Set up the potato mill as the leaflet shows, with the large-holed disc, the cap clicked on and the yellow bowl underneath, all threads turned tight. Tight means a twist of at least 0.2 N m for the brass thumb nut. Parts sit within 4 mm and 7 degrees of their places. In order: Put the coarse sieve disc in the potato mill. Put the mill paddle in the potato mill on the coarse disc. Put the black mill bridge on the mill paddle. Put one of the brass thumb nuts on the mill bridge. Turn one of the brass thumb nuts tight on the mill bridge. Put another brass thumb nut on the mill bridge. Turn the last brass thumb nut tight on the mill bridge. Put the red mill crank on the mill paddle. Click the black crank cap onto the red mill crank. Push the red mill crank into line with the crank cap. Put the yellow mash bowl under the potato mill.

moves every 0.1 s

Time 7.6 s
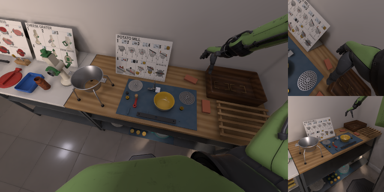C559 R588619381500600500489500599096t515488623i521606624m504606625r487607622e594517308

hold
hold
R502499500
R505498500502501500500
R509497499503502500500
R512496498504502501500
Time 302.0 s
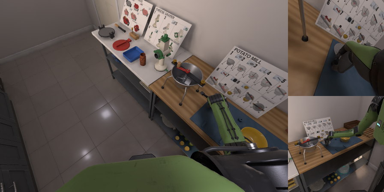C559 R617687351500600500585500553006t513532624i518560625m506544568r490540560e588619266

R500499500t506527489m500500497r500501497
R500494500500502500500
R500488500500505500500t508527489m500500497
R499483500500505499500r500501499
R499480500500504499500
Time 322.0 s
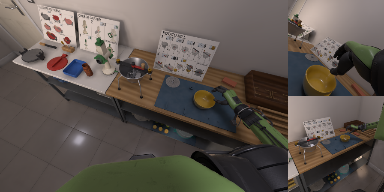C559 R609654350474573563479432571040t515519625i524574625m506574625r490540566e612597245

R503518475514495502500t500501500i500499500m499500500r500500501
R500516475512496501500t500505500i500497500m500499500r500500499
R498513476509497501500t500500501i500500501m500501500r500500501
R498511480507498501500i500501500
R499507486505499501500t500499500m500501500
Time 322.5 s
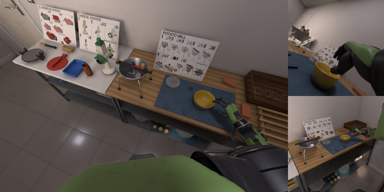C559 R610661338467559574477419554037t515521625i524573626m506573625r490540566e605607245

R499504493
hold
hold
hold
R499506502500502500500
R498513504500505500500
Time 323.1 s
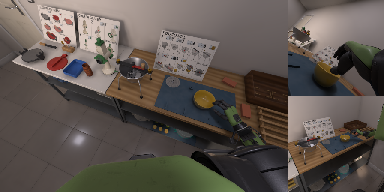C559 R609663336468557575477418553038t515521625i524574625m506574625r490540566e603609245

R497519507500508500500
R496522509500509499500
R496523509500509499500
R497522508500508500500
R498516506500506500500
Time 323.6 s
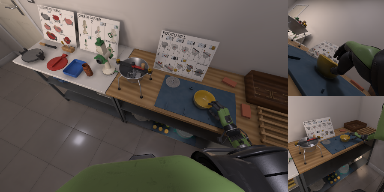C559 R608674340479557579485418555038t515521625i524574625m506574625r490540566e595616250

R498511504499504500500
R499505502
R500501501500501500500
hold
hold
